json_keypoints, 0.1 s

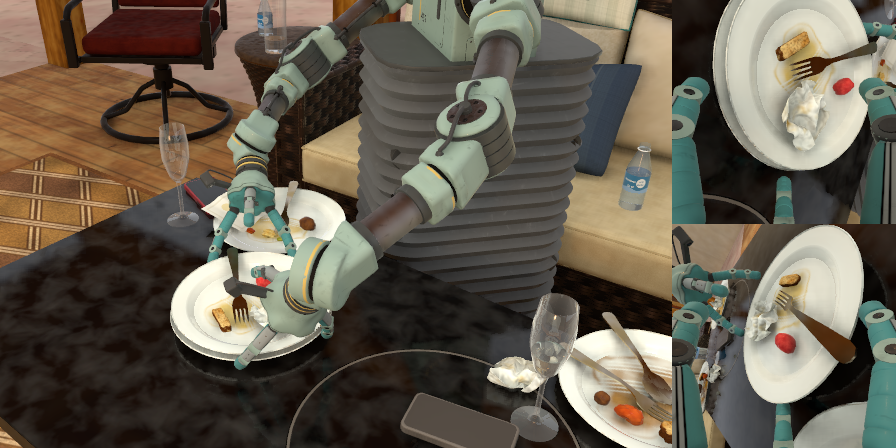R 502 301 69, 9 89 -44, -4 -44 -90, 142, tips 0 -82 147, 71 40 147, -73 41 146. L 482 509 60, 21 -61 -76, 25 -72 64, 142, tips 0 82 147, 71 -40 147, -71 -41 146. Camera 549 1342 724, -16 -85 -51, -98 18 1
{"right": {"points": [490.4, 193.9, 121.7, 505.2, 336.7, 141.4, 498.3, 265.3, -4.0], "thumb": [0.0, -82.1, 146.6], "index": [71.5, 40.3, 146.6], "middle": [-72.6, 40.8, 146.3]}, "left": {"points": [457.0, 582.6, 152.1, 502.3, 450.9, 112.6, 461.9, 568.0, 8.1], "thumb": [0.0, 82.1, 146.8], "index": [71.3, -40.5, 146.6], "middle": [-71.3, -41.2, 146.4]}}

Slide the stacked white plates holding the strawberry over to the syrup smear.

{"right": {"points": [490.3, 193.4, 122.0, 505.1, 336.2, 141.5, 498.1, 264.8, -3.8], "thumb": [0.0, -81.2, 147.0], "index": [71.3, 40.8, 146.6], "middle": [-71.8, 40.9, 146.3]}, "left": {"points": [456.7, 582.0, 152.6, 502.0, 450.3, 113.0, 461.6, 567.3, 8.7], "thumb": [0.0, 82.0, 146.9], "index": [72.0, -41.3, 146.7], "middle": [-71.7, -41.4, 146.5]}}
